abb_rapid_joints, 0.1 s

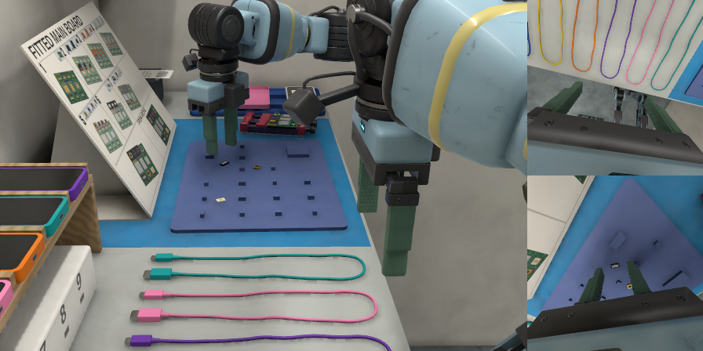R joints 115 41 -73 88 84 -102 83, 576 -261 46, -1 -1 -100, -62 -78 1, 42. L joints 137 54 -83 124 109 -101 72, 404 226 142, 0 0 -100, 0 -100 0, 110. Torso joints 338. Base. Camera 537 722 426, -3 -91 -41, -100 4 0
T_ROB_R: MoveAbsJ [114.7,41.4,-73.4,87.6,84.2,-102.4,83.4], vmax, fine, tool0;
T_ROB_R: g_MoveTo 41.6;
T_ROB_L: MoveAbsJ [136.9,53.9,-82.6,124.0,108.7,-101.0,72.5], vmax, fine, tool0;
T_ROB_L: g_MoveTo 110.0;
Set_torso [338.5];
Set_base [0.0,0.0,0.0];

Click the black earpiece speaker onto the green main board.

T_ROB_R: MoveAbsJ [114.2,41.4,-73.5,87.9,84.0,-102.0,83.9], vmax, fine, tool0;
Set_base [0.2,0.0,0.0];
